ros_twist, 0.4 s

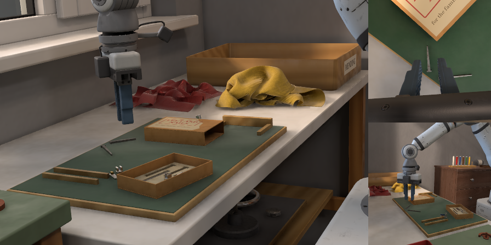R 600 -133 62, 0 1 -100, -73 68 1, 22. Camera -14 791 321, 46 -86 -25, -89 -46 -6

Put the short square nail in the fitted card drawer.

twist: {linear: {x: 0.005, y: -0.004, z: -0.005}, angular: {x: 0.01, y: -0.01, z: -0.02}}
gripper: {position: 0.022}
